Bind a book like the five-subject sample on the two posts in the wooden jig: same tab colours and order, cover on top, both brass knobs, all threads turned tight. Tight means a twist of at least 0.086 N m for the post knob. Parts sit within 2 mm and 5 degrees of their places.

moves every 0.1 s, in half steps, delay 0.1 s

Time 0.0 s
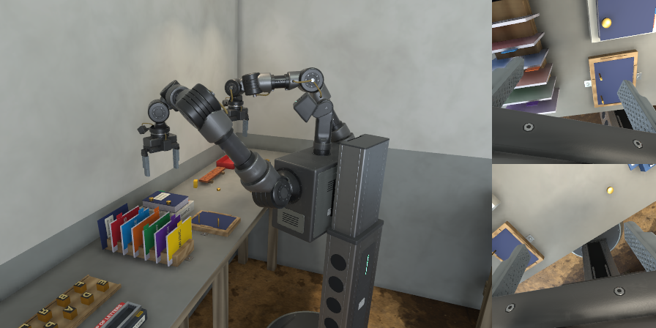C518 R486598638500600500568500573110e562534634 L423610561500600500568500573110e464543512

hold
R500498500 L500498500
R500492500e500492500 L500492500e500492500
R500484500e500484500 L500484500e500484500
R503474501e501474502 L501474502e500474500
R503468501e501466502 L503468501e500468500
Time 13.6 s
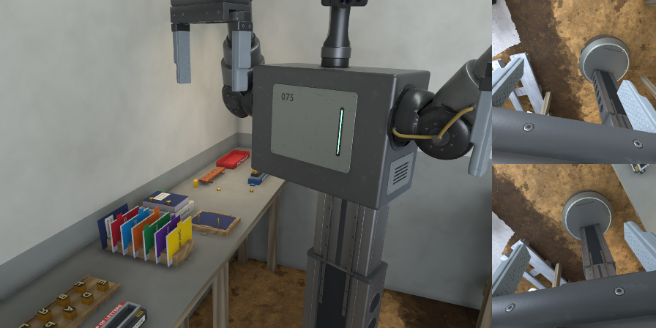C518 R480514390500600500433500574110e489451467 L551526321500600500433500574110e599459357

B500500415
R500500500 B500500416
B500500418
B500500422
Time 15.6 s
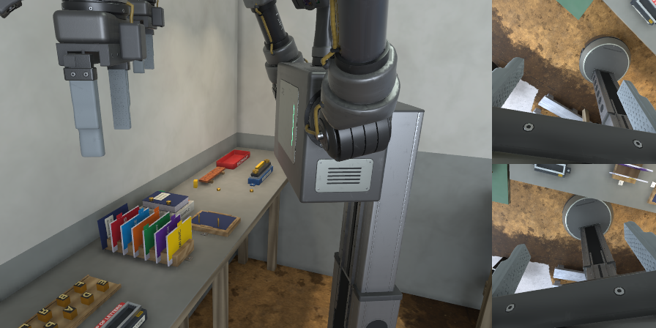C518 R444514453500600500491500600110e497451507 L460526355500600500491500600110e523459353

R500500500500502500500
R498502501500506500500
R495506503497510499500
R491508504497516499500
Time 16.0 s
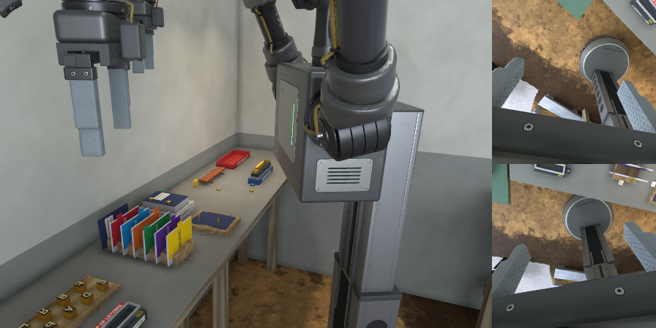C518 R444515453500600500493500600110e496451507 L460526355500600500491500600110e523459353

R487510506496524500500
R483514506496530500500
R481518507495536498500
R479522507494542496500
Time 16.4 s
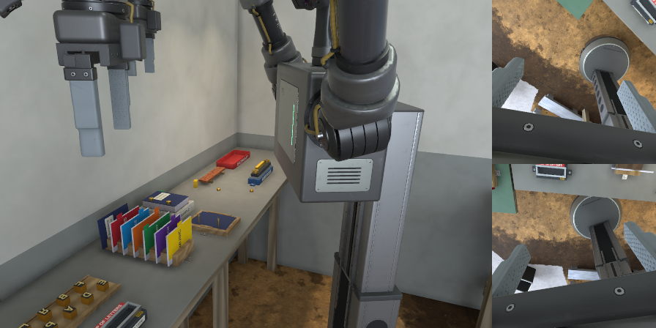C518 R441517454501600497510503599110e492452509 L460526355500600500491500600110e523459353

R476524509494548496500e472506521
R473528513494554496500e471508524
R470532516493560494500e468512526
R468536517492564493500e461516529
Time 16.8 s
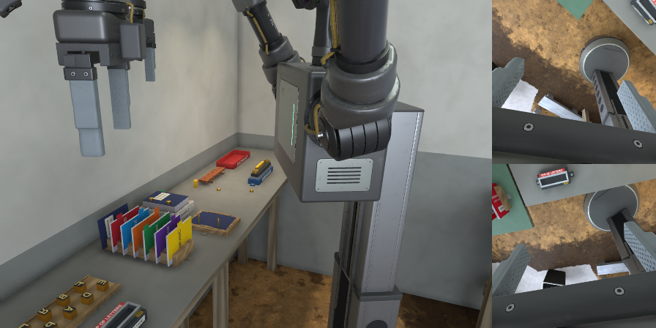C518 R436522455501600493543506590110e486454514 L460526355500600500491500600110e523459353

R464538518492570493500e459518530
R465542520494576492500e455520532
R464546523493580490500e454524534
R463550526494582487500e455526536
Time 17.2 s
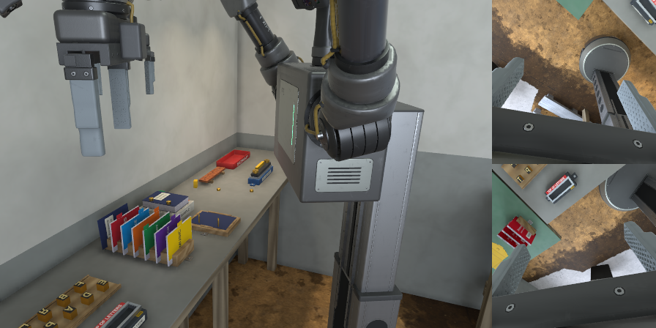C518 R429530459502599487580506559110e477458520 L460526355500600500491500600110e523459353

R463556530494586487500e453530537
R464558532496590486500e451532538
R466562536497594484500e450536540
R467564537497596484500e452540540
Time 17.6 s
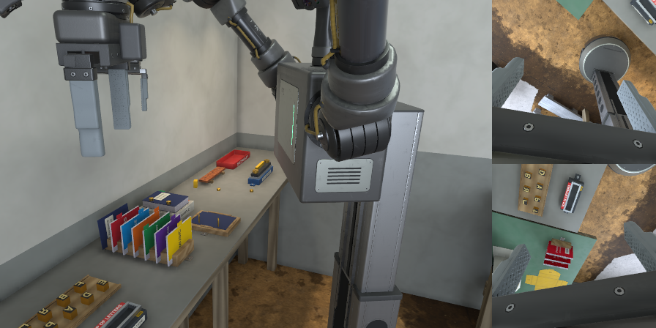C518 R422541465502598482600499504110e468464527 L460526355500600500491500600110e523459353

R466568540499598483500e454544543
R469570543499600483500e456546542
R473572546500600480500e458546543
R476576548501602482500e459550545
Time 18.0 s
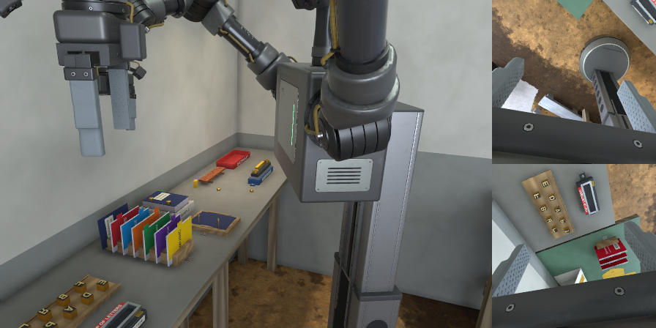C518 R415554472501598480580487442110e459473535 L460526355500600500491500600110e523459353

R478578552501602482500e461552544
R482578552502600481500e465554544
R484578556502600481500e467556544
R488578556503598483500e469556543
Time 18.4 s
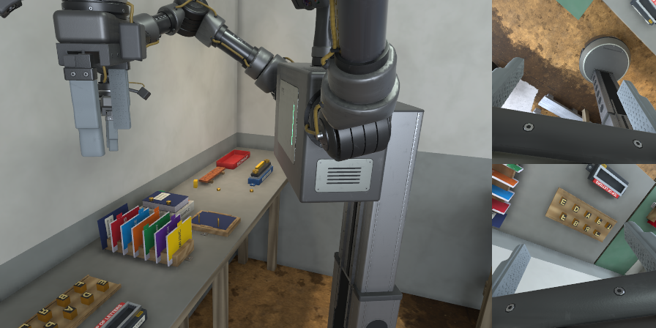C518 R411570482501598480523481405110e452484544 L460526355500600500491500600110e523459353

R491578557504596485500e473556543
R496576559506596484500e477556541
R500572557507592486500e481554540
R503570558507588486500e483554539
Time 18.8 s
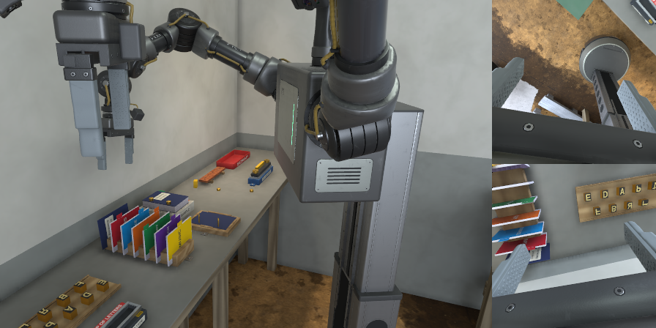C518 R409585493500599484459485410110e447495552 L460526355500600500491500600110e523459353

R506570557506584489500e486552537
R510568555507582490500
R511562552507578492500
R511556552507572492500
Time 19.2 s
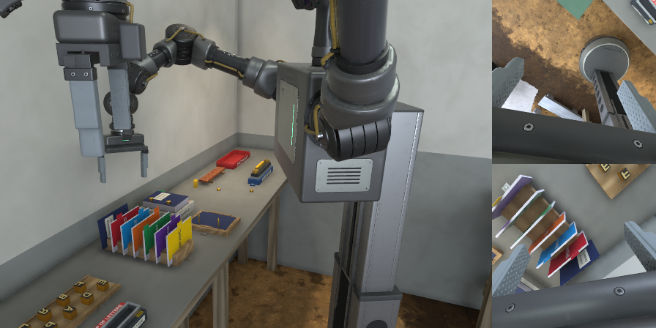C518 R410598504499599489416493447110e444505559 L460526355500600500491500600110e523459353

R512554550507568492500
R514550549506564495500
R515546542507558497500
R514540540507552497500
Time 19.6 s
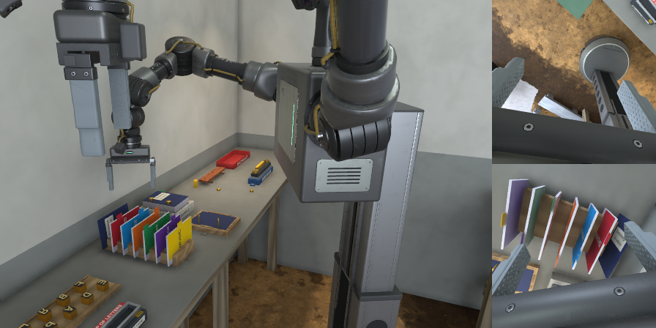C518 R412608513499600493401498484110e444511564 L460526355500600500491500600110e523459353

R514536535505546497500
R512530532505542497500
R513528527505536497500
R510522522504528498500
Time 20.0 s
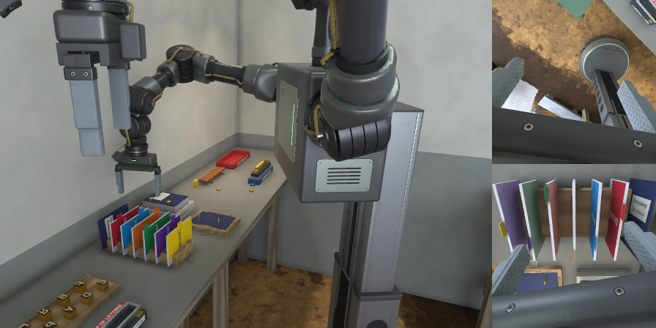C518 R415615521500600498402500520110e444518569 L460526355500600500491500600110e523459353

R508518518502522499500
R507512515503516501500
R504506509502510499500
hold
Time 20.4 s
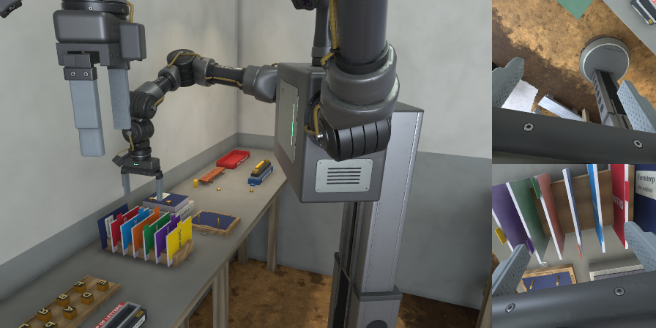C518 R417619524500600500406500534110e444520571 L460526355500600500491500600110e523459353

R500500500
hold
hold
hold
R501508502500500500460
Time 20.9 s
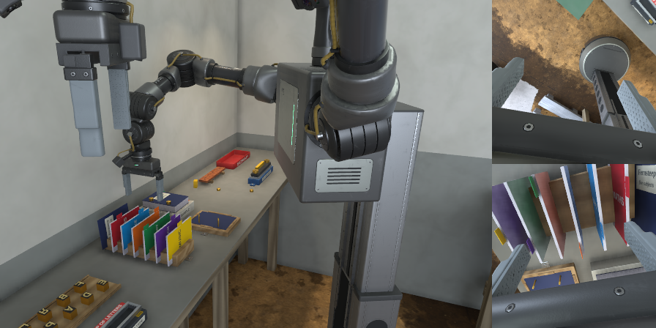C518 R417619524500600500406500535110e444520571 L460526355500600500491500600110e523459353

R500516500500500500460
R500524500500500500460
R500524500501500502460
R500524500501500502460
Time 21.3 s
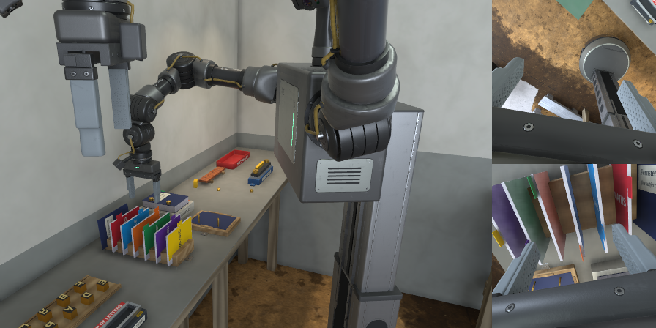C518 R417622524500600500406500535078e444522570 L460526355500600500491500600110e523459353

R500522500500500500463
R500522500
R500522500
R500524500
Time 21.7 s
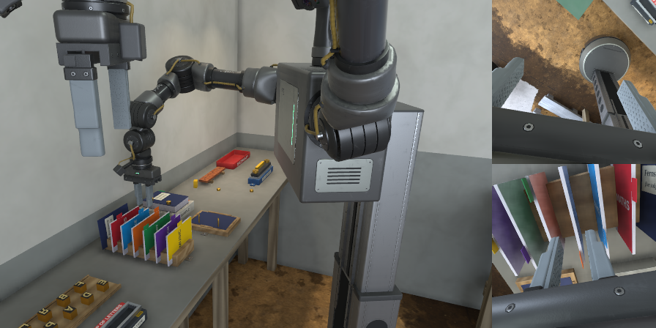C518 R417626524500600500406500535026e443525570 L460526355500600500491500600110e523459353

R500524500
R500524500
R500526500
R500540500
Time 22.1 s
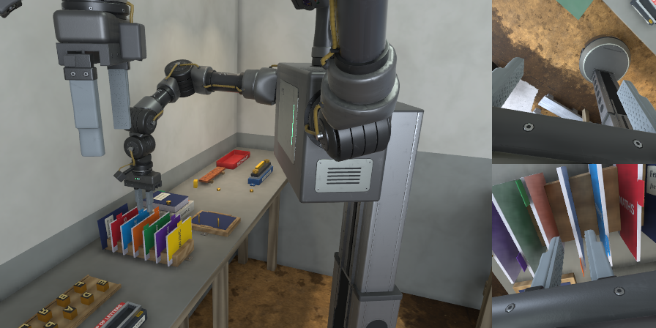C518 R417631524500600500406500535026e443530569 L460526355500600500491500600110e523459353

R500552500
R501554502
R500542500
R500524500
